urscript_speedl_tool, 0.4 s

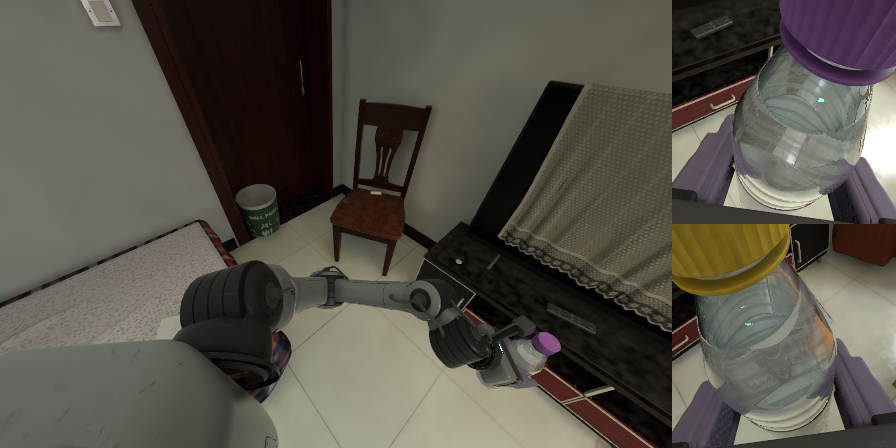R 407 537 -268, 81 58 11, 14 -1 -99, 62. L 379 541 149, 82 58 0, 0 0 -100, 62. Base. Head 86 43. Camera 1398, 0 69 73, 100 0 0

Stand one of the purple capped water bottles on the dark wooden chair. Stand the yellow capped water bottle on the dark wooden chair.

speedl(in_tool([0.000, 0.000, 0.000, 0.00, 0.00, 0.00]), a=5) # right
rq_move(112) # right
speedl(in_tool([0.000, 0.000, 0.000, 0.00, 0.00, 0.00]), a=5) # left
rq_move(114) # left
set_base([0.044, 0.141, 0.231])
set_head([0.00, 0.00])
